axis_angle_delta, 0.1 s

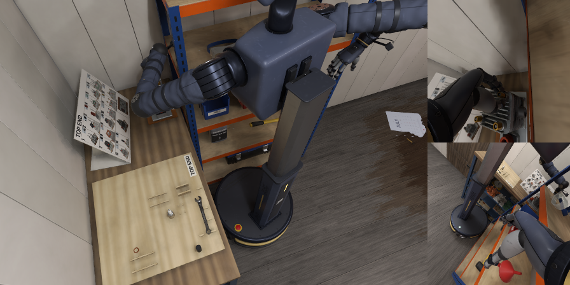R 18 -467 242, 0 0 -100, 13 99 0, 96, tips 15 -12 123, 21 106 124, 4 106 125, -13 107 122, -28 104 102. L 624 209 186, 0 0 -100, -97 -24 0, 16, tips 15 -30 124, 24 -60 126, 7 -62 126, -10 -40 66, -21 -40 59. Base. Camera -430 560 1135, 47 -30 -83, -59 -81 -4

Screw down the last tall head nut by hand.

right thumb: 0.0 0.0 0.0; index: 0.0 0.0 0.0; middle: 0.0 0.0 0.0
left position: 0.0 0.0 0.0; rotation: 0.00 0.00 -1.00 1.5; gripper: 0.7; thumb: 0.0 -0.4 0.0; index: 0.0 0.7 -0.1; middle: 0.0 0.6 -0.1; ring: 0.0 0.0 -0.1; little: 0.0 0.0 0.0
base: 0.0 0.0 0.0
